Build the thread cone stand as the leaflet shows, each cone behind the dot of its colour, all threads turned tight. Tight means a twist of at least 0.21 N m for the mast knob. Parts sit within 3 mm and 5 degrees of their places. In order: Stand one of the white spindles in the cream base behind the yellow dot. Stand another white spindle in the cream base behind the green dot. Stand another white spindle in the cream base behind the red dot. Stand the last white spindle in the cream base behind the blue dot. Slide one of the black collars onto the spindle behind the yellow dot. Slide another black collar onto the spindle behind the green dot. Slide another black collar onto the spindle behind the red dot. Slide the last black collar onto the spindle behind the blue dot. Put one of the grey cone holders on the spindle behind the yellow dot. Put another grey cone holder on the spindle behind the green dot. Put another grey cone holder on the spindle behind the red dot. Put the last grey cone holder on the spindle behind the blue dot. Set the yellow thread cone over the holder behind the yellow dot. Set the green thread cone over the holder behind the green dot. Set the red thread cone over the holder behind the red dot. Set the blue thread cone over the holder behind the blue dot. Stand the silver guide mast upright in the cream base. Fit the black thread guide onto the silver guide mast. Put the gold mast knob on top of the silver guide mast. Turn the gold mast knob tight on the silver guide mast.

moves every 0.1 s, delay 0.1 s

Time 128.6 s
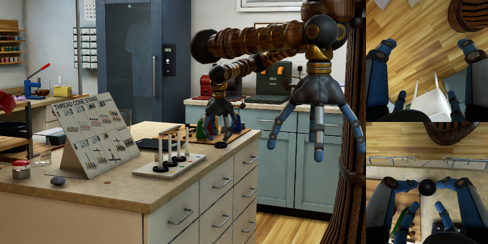C510 R539617825506599514409511461073t500454679i546500679m500546679r454500679e592537902 L582571568500600500518500598195t500610679i610500679m500390679r390500679e518511648

R502518504
R502513503
R502509501
R502505501
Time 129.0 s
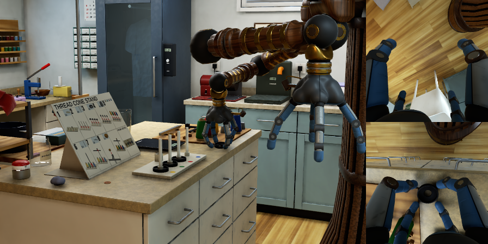C510 R540625826506599514409511461072t500454679i546500678m500546678r454500679e595541901 L582571568500600500518500598195t500610679i610500679m500390679r390500679e518511648

R502504501
Ri501500501
Rm501501501
Rt500503500i499500501m501499501r502500501
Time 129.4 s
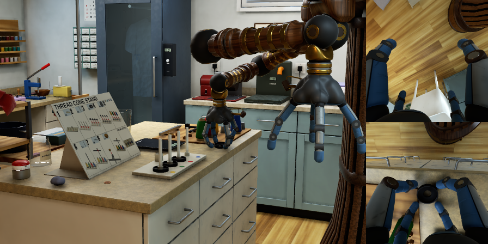C510 R540625826505599514409510461072t500454679i545500678m499546678r454500678e595541902 L582571568500600500518500598195t500610679i610500679m500390679r390500679e518511648

Rt500505500i497500501m501496501r504500501
Rt500505500
Rt500505500i496500500m500495500r506500500
Rt500505500i495500500m500494500r506500500
